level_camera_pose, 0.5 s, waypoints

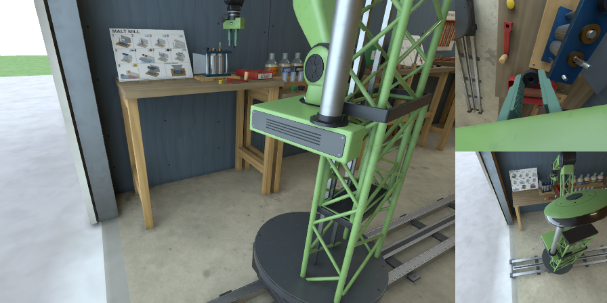R 32 37 1535, 0 100 0, -83 0 56, 27. Base. Camera 1018, 0 40 92, 100 -1 0
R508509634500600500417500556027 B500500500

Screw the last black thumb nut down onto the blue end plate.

R499507649500600500404500529000
